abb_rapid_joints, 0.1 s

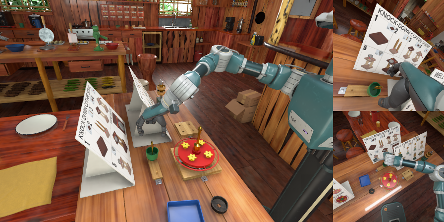R joints 102 17 -103 81 -113 69 -104, 658 36 154, -1 1 -100, 100 -7 -1, 70, tips 15 4 125, 23 89 126, 7 89 125, -10 40 66, -21 39 60. Torso joints 684. Base. Camera 587 576 593, 3 -85 -52, -100 -6 4
MoveAbsJ [102.1,16.9,-103.2,81.3,-112.5,69.4,-104.4], vmax, fine, tool0;
g_MoveTo 70.2;
Set_thumb [14.7,4.1,124.6];
Set_index [23.4,89.3,125.6];
Set_middle [6.6,89.4,125.5];
Set_ring [-9.9,40.0,65.8];
Set_little [-21.1,38.8,59.7];
Set_torso [683.9];
Set_base [0.0,0.0,0.0];

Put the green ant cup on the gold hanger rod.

MoveAbsJ [100.5,16.8,-104.1,81.6,-114.1,68.3,-103.1], vmax, fine, tool0;
g_MoveTo 69.8;
Set_thumb [14.8,4.8,124.1];
Set_index [23.4,89.5,125.6];
Set_middle [6.6,88.8,125.4];
Set_ring [-10.0,40.1,66.0];
Set_little [-20.8,38.7,59.6];
